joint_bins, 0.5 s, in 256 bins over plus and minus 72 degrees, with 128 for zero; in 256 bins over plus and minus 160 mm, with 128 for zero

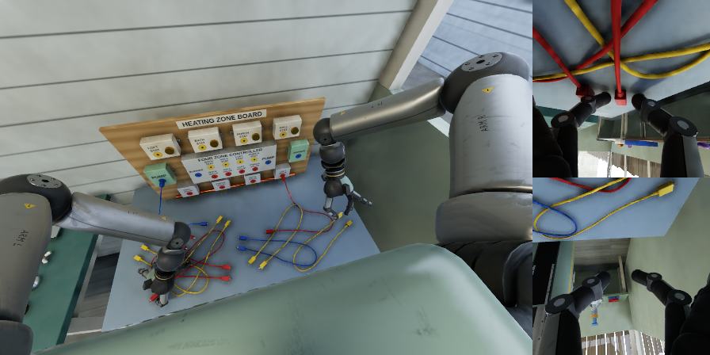R joints 105 43 -137 107 -79 25 -132, 330 -346 187, -57 -14 -81, 12 -99 8, 25, tips 0 -22 145, 23 102 129, 0 20 146, -23 100 131. L joints 79 24 -144 109 -71 -16 -155, 264 350 18, -23 53 -82, -91 -42 -1, 25, tips 0 22 145, 23 -103 129, 0 -20 146, -23 -102 129. Torso joints 856. Base. Camera 127 -18 774, 58 -15 -80, -24 -97 0

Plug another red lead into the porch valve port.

128 128 128 128 128 128 128 50 128 128 128 128 128 128 128 128 128 128 128 128 128 128 128 128 128 128 128 25 128 123 128 128 128 128 128 134 128 128 128 128 128 128 128 128
